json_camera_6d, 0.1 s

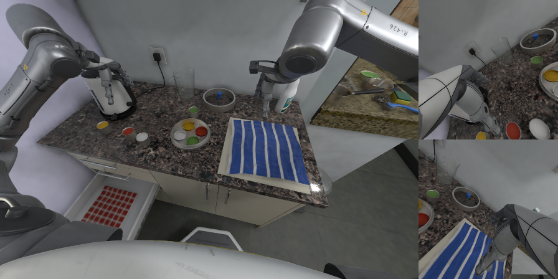R 177 -123 480, 0 63 77, 13 -77 63, 104, tips 9 -10 133, 25 112 135, 7 113 135, -11 113 131. L -331 -180 525, 0 63 77, -13 77 -63, 104, tips 9 10 133, 25 -112 135, 7 -113 135, -11 -113 131. Base. Camera 1380, 0 -63 -77
{"right": {"position": [0.177, -0.123, 0.480], "rotation": [-0.991, -0.102, 0.084, 0.132, -0.766, 0.629], "gripper": 0.104, "thumb": [0.009, -0.010, 0.133], "index": [0.025, 0.112, 0.135], "middle": [0.007, 0.113, 0.135], "ring": [-0.011, 0.113, 0.131]}, "left": {"position": [-0.331, -0.180, 0.525], "rotation": [0.991, 0.102, -0.084, -0.132, 0.766, -0.629], "gripper": 0.104, "thumb": [0.009, 0.010, 0.133], "index": [0.025, -0.112, 0.135], "middle": [0.007, -0.113, 0.135], "ring": [-0.011, -0.113, 0.131]}, "base": [0.000, 0.000, 0.000]}

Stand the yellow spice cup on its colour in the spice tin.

{"right": {"position": [0.177, -0.124, 0.480], "rotation": [-0.991, -0.102, 0.084, 0.132, -0.766, 0.629], "gripper": 0.104, "thumb": [0.009, -0.010, 0.133], "index": [0.025, 0.112, 0.135], "middle": [0.007, 0.113, 0.135], "ring": [-0.011, 0.113, 0.131]}, "left": {"position": [-0.330, -0.180, 0.526], "rotation": [0.991, 0.102, -0.084, -0.132, 0.766, -0.629], "gripper": 0.104, "thumb": [0.009, 0.010, 0.133], "index": [0.025, -0.112, 0.135], "middle": [0.007, -0.113, 0.135], "ring": [-0.011, -0.113, 0.131]}, "base": [0.000, 0.000, 0.000]}
